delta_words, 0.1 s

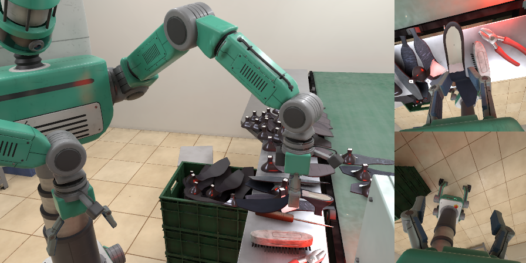R -273 502 555, 0 100 0, -80 0 -59, 116. L 211 468 636, 1 100 0, -26 0 -97, 33. Base. Camera 1368, -2 41 91, 100 4 0

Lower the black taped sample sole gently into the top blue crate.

R right 0 L up 49 tipaway 0 close 8 B500500500
